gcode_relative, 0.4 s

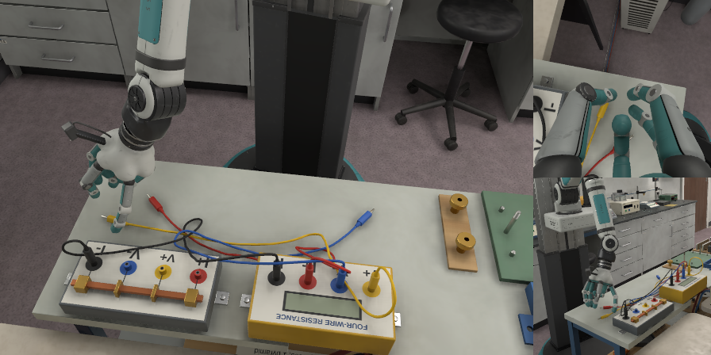R 603 -182 56, 18 -46 -87, -83 41 -39, 28, tips 0 -26 146, 25 -9 147, 11 15 147, 12 -17 93, -77 -25 147. Base. Camera 1047 287 739, -63 -22 -75, -34 94 1

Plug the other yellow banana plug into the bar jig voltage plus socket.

G91 G1 X11.2 Y11.1 Z-0.5 A0.3 B-0.9 C-0.1 S28.4
